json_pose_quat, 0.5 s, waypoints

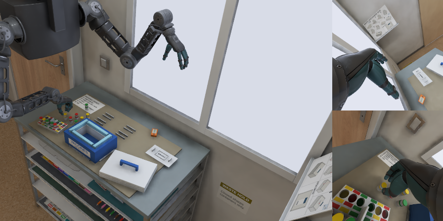R 18 39 75, -1 0 -100, -23 97 0, 27, tips 15 26 124, 23 68 125, 6 68 125, -10 40 66. L 546 342 525, 0 0 -100, -100 0 0, 96, tips 15 12 123, 21 -106 124, 4 -106 125, -13 -107 122. Base. Camera 1332 -798 1270, -45 66 -60, 77 63 11
{"right": {"position": [0.018, 0.039, 0.075], "rotation": [0.006, 0.114, -0.993, -0.001], "gripper": 0.027, "thumb": [0.015, 0.026, 0.124], "index": [0.023, 0.068, 0.125], "middle": [0.006, 0.068, 0.125], "ring": [-0.010, 0.040, 0.066]}, "left": {"position": [0.546, 0.342, 0.525], "rotation": [0.000, 0.707, -0.707, 0.000], "gripper": 0.096, "thumb": [0.015, 0.012, 0.123], "index": [0.021, -0.106, 0.124], "middle": [0.004, -0.106, 0.125], "ring": [-0.013, -0.107, 0.122]}, "base": [0.000, 0.000, 0.000]}

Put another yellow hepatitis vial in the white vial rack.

{"right": {"position": [0.019, 0.040, 0.058], "rotation": [0.006, 0.114, -0.993, -0.002], "gripper": 0.010, "thumb": [0.015, 0.034, 0.124], "index": [0.023, 0.058, 0.125], "middle": [0.006, 0.060, 0.125], "ring": [-0.010, 0.040, 0.065]}}
